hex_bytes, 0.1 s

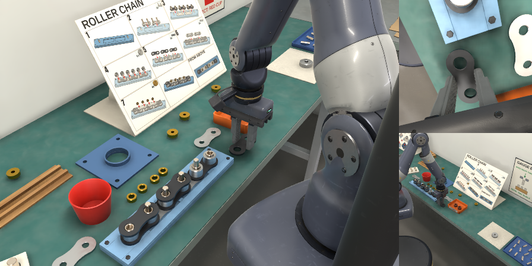R 102 565 711, 0 100 -1, -80 1 60, 28. Base. Camera 593, 0 61 80, 100 0 0

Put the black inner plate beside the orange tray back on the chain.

8B282575C800800800D38800800800
